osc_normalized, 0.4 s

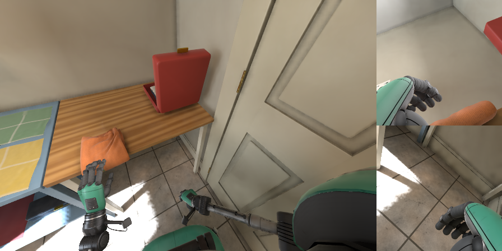R 312 -102 431, -12 4 -99, 92 39 -9, 59, tips 15 10 124, 21 84 126, 4 84 125, -13 85 121, -27 86 109. L 446 198 789, 97 -13 -18, -19 -5 -98, 70, tips 14 -4 124, 21 -89 125, 4 -89 125, -13 -89 122, -27 -91 109. Base. Head -17 38. Camera 144 -26 1280, 66 -23 -71, -29 -96 4

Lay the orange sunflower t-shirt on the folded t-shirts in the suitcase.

[0.000, 0.000, 0.000, 0.000, 0.000, 0.000, -0.24, 0.000, 0.000, 0.000, 0.000, 0.000, 0.000, 0.000, 0.000, 0.000, 0.000, 0.000, 0.000, 0.000, 0.000, 0.000, 0.060, 0.011, -0.003, 0.000, 0.000, 0.000, -0.47, 0.000, 0.000, 0.000, 0.000, 0.000, 0.000, 0.000, 0.000, 0.000, 0.000, 0.000, 0.000, 0.000, 0.000, 0.000, 0.000, 0.000, 0.000, 0.000, 0.000]
